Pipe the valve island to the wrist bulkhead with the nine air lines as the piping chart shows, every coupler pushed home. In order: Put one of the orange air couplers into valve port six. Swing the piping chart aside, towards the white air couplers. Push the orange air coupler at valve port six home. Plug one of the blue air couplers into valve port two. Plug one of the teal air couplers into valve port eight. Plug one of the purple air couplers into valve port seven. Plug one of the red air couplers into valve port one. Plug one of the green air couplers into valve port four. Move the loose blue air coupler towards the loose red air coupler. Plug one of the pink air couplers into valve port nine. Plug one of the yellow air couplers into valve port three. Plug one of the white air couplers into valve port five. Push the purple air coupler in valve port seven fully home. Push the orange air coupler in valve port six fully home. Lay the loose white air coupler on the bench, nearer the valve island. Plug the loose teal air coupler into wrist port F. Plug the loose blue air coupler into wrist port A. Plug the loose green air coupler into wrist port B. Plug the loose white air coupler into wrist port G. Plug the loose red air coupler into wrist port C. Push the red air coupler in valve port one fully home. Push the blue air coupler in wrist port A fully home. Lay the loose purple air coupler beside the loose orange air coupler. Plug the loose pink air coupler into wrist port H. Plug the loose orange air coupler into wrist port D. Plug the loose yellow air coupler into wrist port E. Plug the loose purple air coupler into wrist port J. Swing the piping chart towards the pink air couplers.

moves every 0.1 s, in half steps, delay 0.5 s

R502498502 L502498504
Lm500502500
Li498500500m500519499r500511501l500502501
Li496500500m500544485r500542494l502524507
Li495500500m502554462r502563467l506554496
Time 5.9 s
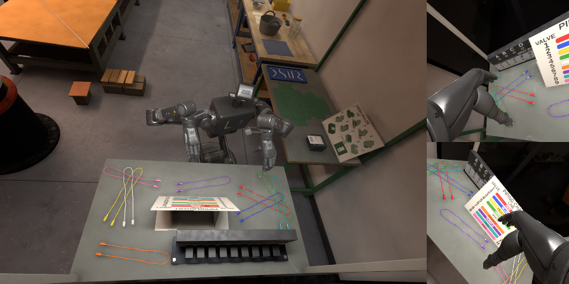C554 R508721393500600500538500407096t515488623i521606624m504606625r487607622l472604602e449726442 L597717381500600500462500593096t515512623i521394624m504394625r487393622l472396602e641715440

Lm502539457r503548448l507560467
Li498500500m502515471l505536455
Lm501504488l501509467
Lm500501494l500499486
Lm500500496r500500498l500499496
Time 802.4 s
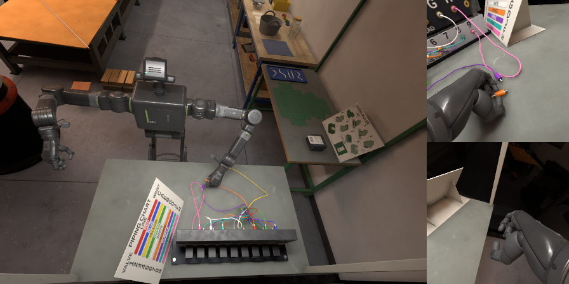C554 R367724358536593495487499401014t517526606i517568608m507543574r490540566l478539560e318711448 L537804382465593510527500596004t518468607i519442608m507456574r490459566l479461560e593713454

L500484498t501496498i500505497m500500497r500500497
L500476498m500500497r500500497l500500498
L500468498m500500497r500500497l500500498
L500460500m500500497l500500498
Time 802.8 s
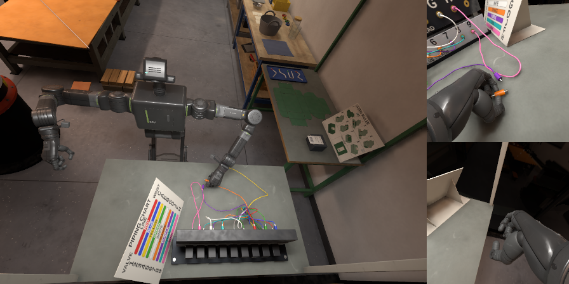C554 R367724358536593495487499401014t517526606i517568608m507543574r490540566l478539560e318711448 L537804382465593510527500596001t518466605i519443607m507456571r490460564l479461557e593713453

L500464500500502500500m500500497r500499497l500499498
hold
L500494498t500496498m500499498l500499499
Lr499499499l500499499
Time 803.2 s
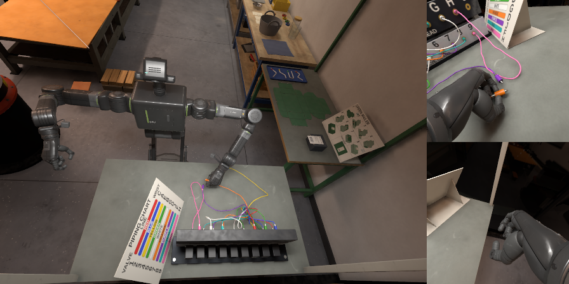C554 R367724358536593495487499401014t517526606i517568608m507543574r490540566l478539560e318711448 L537801381465593510527500596002t518466606i518442608m507456568r490460560l479461555e593713455

hold
L500496498500498500500
L500482498502490500500r500499499
L500466498502478500500
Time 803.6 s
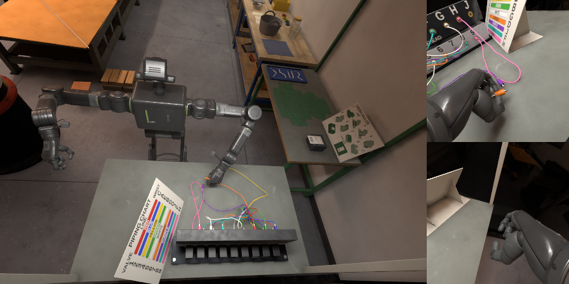C554 R367724358536593495487499401014t517526606i517568608m507543574r490540566l478539560e318711448 L537795382466593510528500596002t518466606i518442607m507456564r491459557l479460552e593713460

L502450496502468498500
L506444494504462498500
L513444485504458498500t500495497i502507496r500499500
L519452475504456500500t500493496i502508495
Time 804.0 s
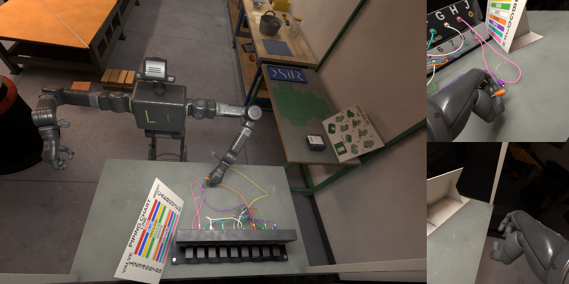C554 R367724357536593495487499401014t517526606i517568608m507543574r490540566l478539560e318711448 L537795382465593510527500596002t518466606i518442607m507455563r490458556l478459551e593713460

L526462465506456500500t500492495i501510494
L530468459506456502500t501491495i502511493
L534472455504458500500t501492496i502510495
L538474454504458500500t500497498i500506497m500500499l500499499
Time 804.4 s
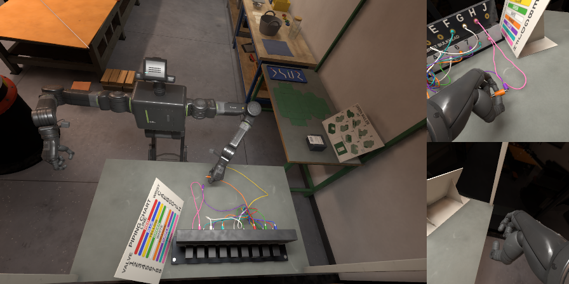C554 R367724358536593495487499401014t517526606i517568608m507543574r490540566l478539560e318711448 L538785381465593504506498600002t518466606i518442607m507455563r490457556l478459551e592712466

L538476452504458500500
L538476450504456502500
L538478450504458502500
L540478448504458502500
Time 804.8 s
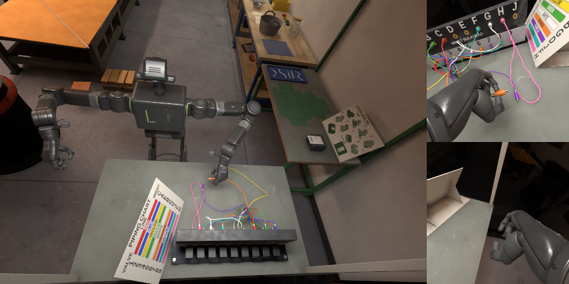C554 R367724358536593495487499401014t517526606i517568608m507543574r490540566l478539560e318711448 L543778374464593496476494597002t518465605i522443607m507455563r490457556l478459551e592713467

L540478448504458502500
L538478450504458502500
L538478450504458502500
L538478450504458502500
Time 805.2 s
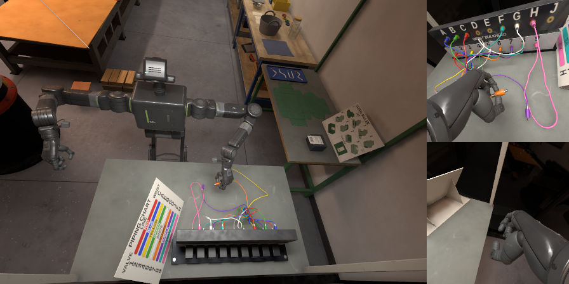C554 R367724358536593495487499401014t517526606i517568608m507543574r490540566l478539560e318711448 L551773365465593489449492586002t518466605i519442607m507455562r490457556l478458550e593712460

L538478450504456502500
L540478450504456502500
L538478450502458504500
L538478448502458504500
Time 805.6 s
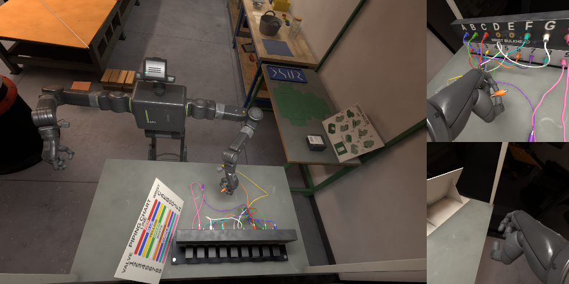C554 R367724357536593495487499401014t517526606i517568608m507543574r490540566l478539560e318711448 L559769355468593482427488568002t518466605i519442607m507455562r490457556l478458550e593711451

L538478448502458504500e485482441
Re500496504 L538480448502458504500e481480439
L539482444500458502500
L539488442502458502500
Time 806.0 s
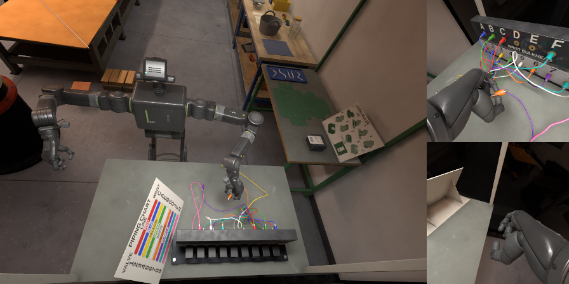C554 R367724357536593495487499401014t517526606i517568608m507543574r490540566l478539560e318711448 L567765345472593475411485544002t518466605i519442607m507455562r490457556l478458550e592709440

L537492434500460504500
L531504427500466504500
L521520429500478502500t501496498i501507496
L511530434500488500500t501494497i501509495e461504436
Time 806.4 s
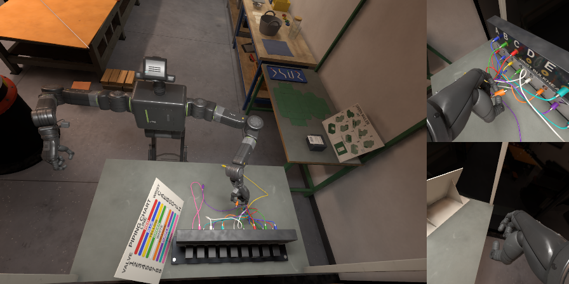C554 R367724357536593495487499401014t517526606i517568608m507543574r490540566l478539560e318710448 L574761334477592469403482517002t518466605i519442607m507455562r490457556l478458550e589706429

L506532450t501493496i502510494
L504522464t501491495i502511493
L503510482t501489494i503512492
L500504494t500494497i502509495
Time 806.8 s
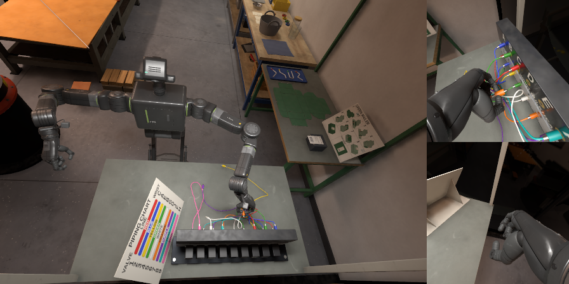C554 R367724357536593495487500401014t517526606i517568608m507543574r490540566l478539560e318710448 L581761321483592465403479492002t518466605i519442607m507455562r490457556l478458550e583705415

Lt500497499i501506497r500500499
hold
hold
Lt500496498
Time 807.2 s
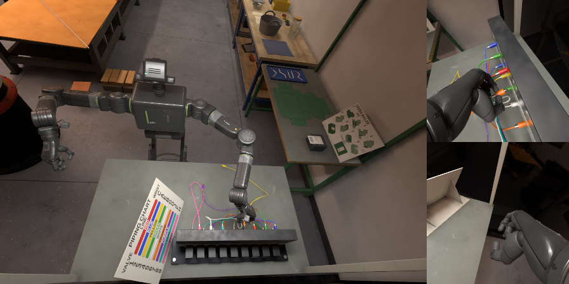C554 R367724357536593495487500401014t517526606i517568608m507543574r490540566l478539560e318711448 L582766311484592464403479489002t518465605i518443607m507455562r490457556l478458550e576706404

hold
L502498504
hold
hold
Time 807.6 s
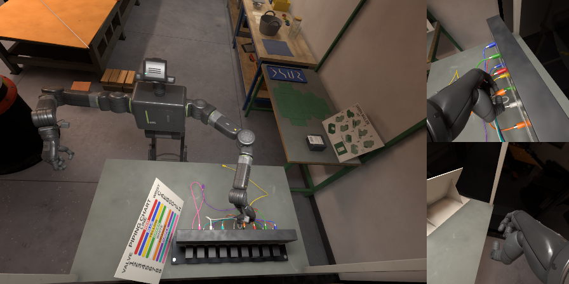C554 R367724357536593495487500401014t517526606i517568608m507543574r490540566l478539560e318711448 L582767311484592464403479489002t518466606i518443607m507455562r490457555l478458550e576707403

hold
L500498492506504500500
L499498484510508500500
L497498482
L499500486
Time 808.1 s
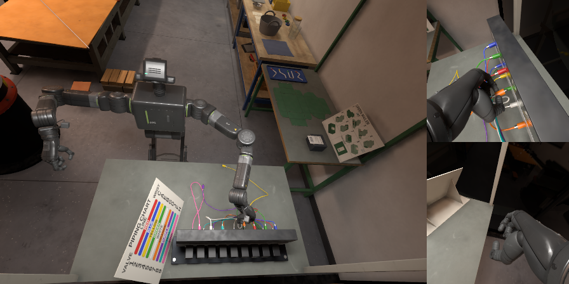C554 R367724357536593495487500401014t517526606i517568608m507543574r490540566l478539560e318711448 L583767311485592464403479489002t518466606i518443607m507455562r490457555l478458550e576707403

L500500490
L502498492
L502498494500498500500
L500498494500494500500
L500498492500490500500t500495497i501508496
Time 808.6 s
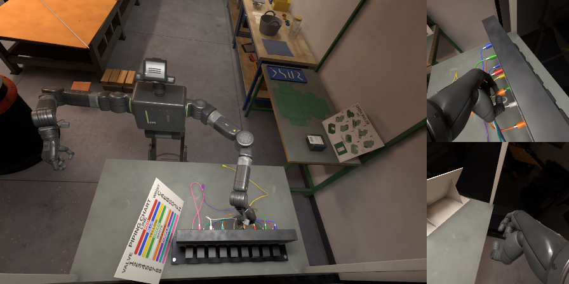C554 R367724357536593495487500401014t517526606i517568608m507543574r490540566l478539560e318711448 L582766309483593469403479492002t518466606i518443607m507455562r490457555l478458550e573707400

L502498492500488500500t501493496i502509494r500500501
L502498492500488500500t501491495i502511493
L502496492500490500500t502490495i503512493
Lt503488494i503514492
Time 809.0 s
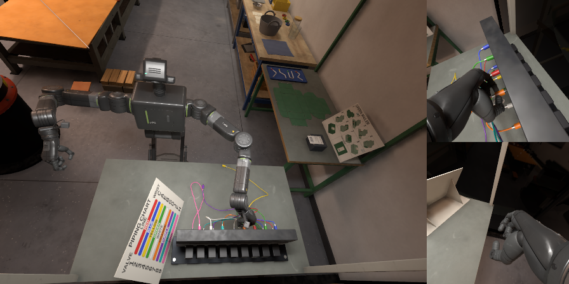C554 R367724357536593495487500401014t517526606i517568608m507543574r490540566l478539560e318711448 L583766307483594469403480491002t518466606i518443607m507455562r490457555l478458550e572707398

Lt503488493i503514491
hold
hold
hold
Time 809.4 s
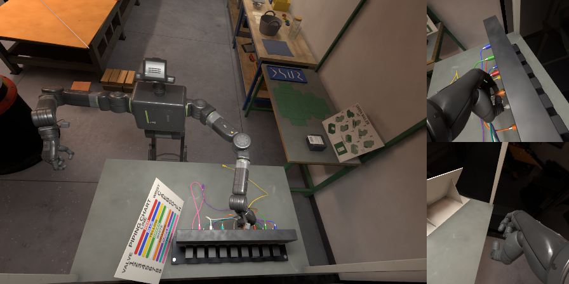C554 R367724357536593495487499401014t517526606i517568608m507543574r490540566l478539560e318711448 L583766306486594468403480484002t517466606i518443607m507455562r490457556l478458550e570707396

L502498492498498500500
L502498490498496500500
L503498488500494500500
L503498488
L503498486
L503498486498498500500
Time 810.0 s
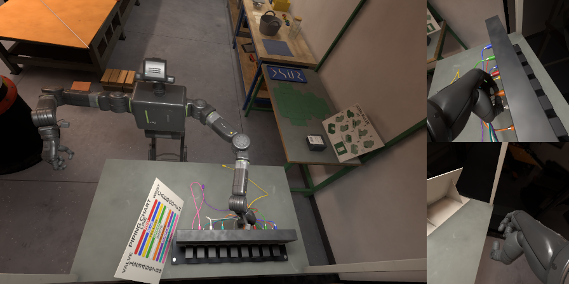C554 R367724357536593495487499401014t517526606i517568608m507543574r490540566l478539560e318711448 L583766306486594468404480482002t516466606i519443608m507455562r490457556l478458550e569707395

L503498484
hold
Lt506488494
hold
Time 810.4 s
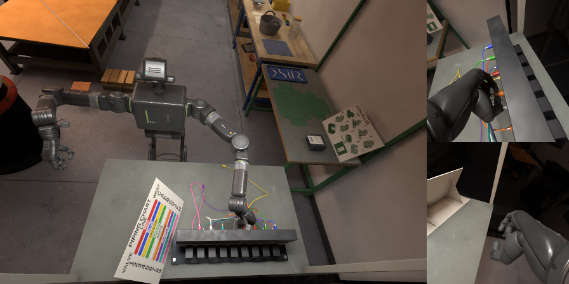C554 R367724358536593495487499401014t517526606i517568608m507543574r490540566l478539560e318711448 L583766306487594468404480479002t515465605i519443608m507455562r490457556l478458550e568707394

hold
hold
hold
L501498488
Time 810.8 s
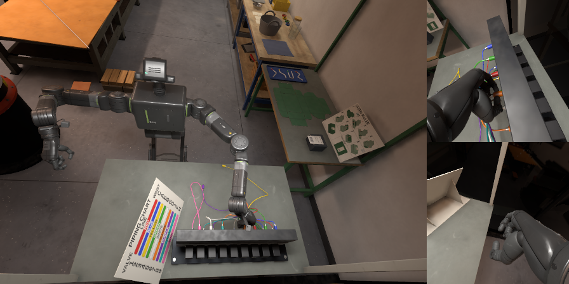C554 R367724358536593495487499401014t517526606i517568608m507543574r490540566l478539560e318711448 L583766305488594467404480478002t514465605i519443608m507455562r490457556l478458550e567708394

Lt507488493
L499498488
L499498488500498502500
L497498488
L497498486500496500500
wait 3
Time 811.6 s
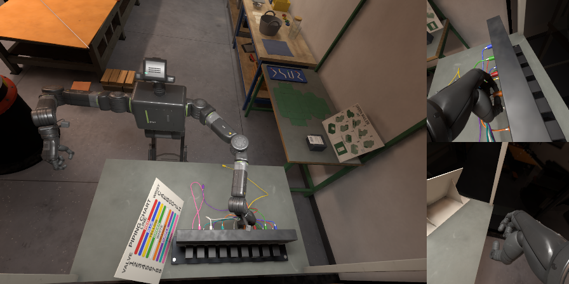C554 R367724358536593495487499401014t517526606i517568608m507543574r490540566l478539560e318711448 L583766305488594467404480478002t515465606i519443608m507455562r490457556l478458550e567708394

hold
hold
hold
L499498486
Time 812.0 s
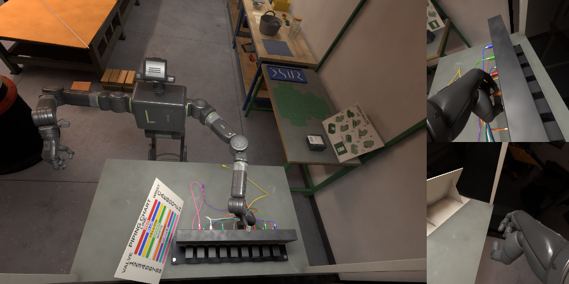C554 R367724358536593495487499401014t517526606i517568608m507543574r490540566l478539560e318711448 L583766305489594467405480476002t515465605i519443608m507455562r490457556l478458550e566708393

L501500484t507488493
hold
L499498484
hold
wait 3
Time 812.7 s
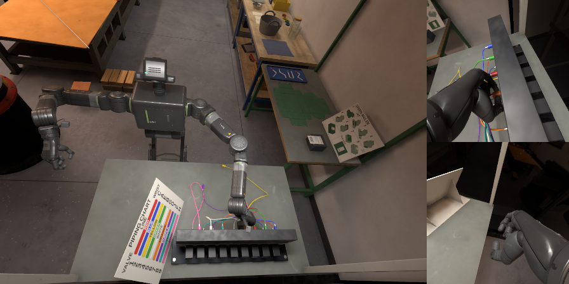C554 R367724358536593495487499401014t517526606i517568608m507543574r490540566l478539560e318711448 L583766304489594467405480476002t516465606i519443607m507455562r490457556l478458550e566708392

hold
hold
L501498488
L501500488
hold
L501502488
hold
L501502486
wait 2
